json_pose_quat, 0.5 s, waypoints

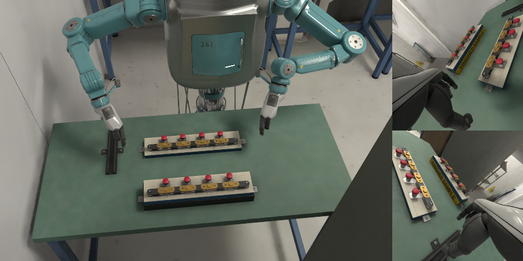R 388 -394 103, 0 0 -100, 91 42 0, 45, tips 15 5 125, 15 88 126, 7 43 74. L 389 146 103, 0 0 -100, -91 42 0, 45, tips 15 -6 121, 15 -88 122, 6 -44 74. Base. Camera 1254 -188 1170, -63 6 -78, 10 100 -1
{"right": {"position": [0.388, -0.394, 0.103], "rotation": [0.000, -0.537, -0.843, -0.002], "gripper": 0.045, "thumb": [0.015, 0.005, 0.125], "index": [0.015, 0.088, 0.126], "middle": [0.007, 0.043, 0.074]}, "left": {"position": [0.389, 0.146, 0.103], "rotation": [0.001, 0.537, -0.844, -0.001], "gripper": 0.045, "thumb": [0.015, -0.006, 0.121], "index": [0.015, -0.088, 0.122], "middle": [0.006, -0.044, 0.074]}, "base": [0.000, 0.000, 0.000]}

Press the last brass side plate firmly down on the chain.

{"done": true}
